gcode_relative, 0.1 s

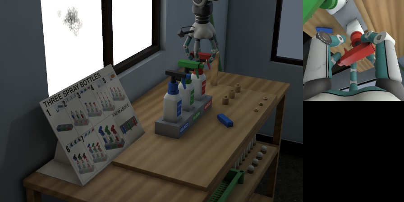R 663 -134 255, 1 -9 -100, 3 -100 9, 67, tips 0 -41 146, 39 -15 147, 25 35 146, -25 34 147, -40 -14 147. Base. Camera -51 1645 882, 43 -81 -40, -88 -47 1

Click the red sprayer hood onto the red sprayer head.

G91 G1 X-1.9 Y0.9 Z11.2 A0.3 B-0.2 C0.6 S71.5
M100 (thumb) 0.0 -3.8 -0.1
M100 (index) 3.5 -0.1 0.1
M100 (middle) 2.7 2.1 0.0
M100 (ring) -2.0 2.2 -0.1
M100 (little) -2.2 -0.3 0.5
